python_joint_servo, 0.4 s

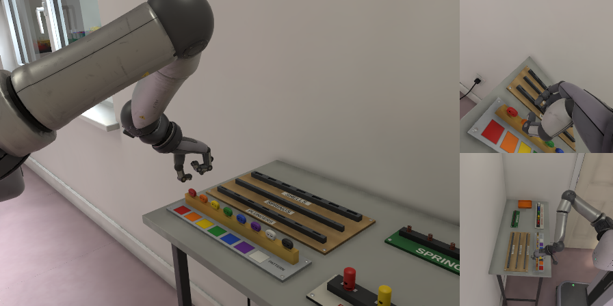R joints 120 23 46 126 48 62 -60, 458 -15 857, 10 0 -99, 99 -4 10, 9, tips 14 24 90, 15 55 91, 6 36 61, -9 34 54. Torso joints 718. Base. Camera 8 -771 1265, 54 75 -38, 80 -60 -5
arm.servo_j([2.094, 0.406, 0.807, 2.195, 0.835, 1.090, -1.046])
arm.gripper.move(0.009)
arm.move_thumb(0.014, 0.024, 0.090)
arm.move_index(0.015, 0.055, 0.091)
arm.move_middle(0.006, 0.036, 0.061)
arm.move_ring(-0.009, 0.034, 0.054)
torso.move(0.718)
base.move(0.000, 0.000, 0.000)

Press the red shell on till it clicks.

arm.servo_j([2.313, 0.698, 0.691, 2.303, 0.893, 0.984, -1.287])
arm.gripper.move(0.056)
arm.move_thumb(0.013, -0.010, 0.104)
arm.move_index(0.013, 0.087, 0.105)
arm.move_middle(0.006, 0.037, 0.062)
arm.move_ring(-0.009, 0.034, 0.055)
